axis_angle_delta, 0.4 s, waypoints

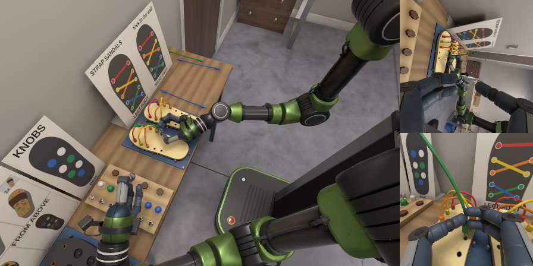R 580 37 900, 95 25 -17, 27 -96 10, 0, tips 0 -8 131, 12 7 132, -12 8 131. L 501 274 1063, 30 -89 -34, 10 -33 94, 27, tips 0 23 129, 12 -22 131, -12 -21 131. Base. Camera 303 363 1586, 16 -46 -87, -93 -37 3

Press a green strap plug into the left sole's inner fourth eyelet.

right position: 0.1 0.0 -1.0; rotation: -0.94 -0.33 0.01 3.9; thumb: 0.0 0.4 -0.2; index: 0.0 -0.4 -0.2; middle: 0.0 -0.3 -0.1
left position: 0.0 0.0 0.0; thumb: 0.0 0.0 0.0; index: 0.0 0.0 0.0; middle: 0.0 -0.1 0.0
base: 0.0 0.0 0.0
